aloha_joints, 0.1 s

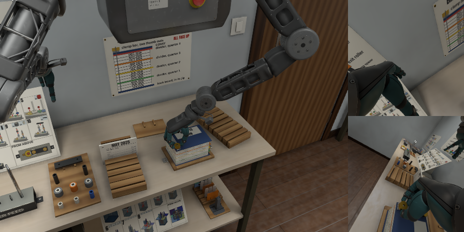R joints -36 37 -54 106 -5 -22 -13, 7 -51 114, 1 -1 -100, 27 96 0, 18, tips 13 29 124, 24 64 126, 6 60 124, -10 42 57. L joints -54 35 13 135 18 -45 22, 284 348 295, 0 0 -100, -100 0 0, 96, tips 15 12 123, 21 -106 124, 4 -106 125, -13 -107 122. Torso joints 680. Base. Camera -777 295 915, 73 -31 -61, -39 -92 0
[-0.941, 0.605, 0.234, 2.348, 0.320, -0.790, 0.380, 1.00, 0.015, 0.012, 0.123, 0.021, -0.106, 0.124, 0.004, -0.106, 0.125, -0.013, -0.107, 0.122, -0.625, 0.638, -0.947, 1.854, -0.082, -0.384, -0.224, 0.18, 0.013, 0.029, 0.124, 0.024, 0.064, 0.126, 0.006, 0.060, 0.124, -0.010, 0.042, 0.057, 0.680, 0.000, 0.000, 0.000]

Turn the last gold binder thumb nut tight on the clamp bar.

[-0.940, 0.605, 0.233, 2.349, 0.318, -0.791, 0.380, 1.00, 0.015, 0.012, 0.123, 0.021, -0.106, 0.124, 0.004, -0.106, 0.125, -0.013, -0.107, 0.122, -0.412, 0.712, -1.146, 1.863, 0.177, -0.462, -0.506, 0.25, 0.013, 0.025, 0.124, 0.024, 0.069, 0.126, 0.006, 0.064, 0.124, -0.010, 0.042, 0.057, 0.680, 0.000, 0.000, 0.000]
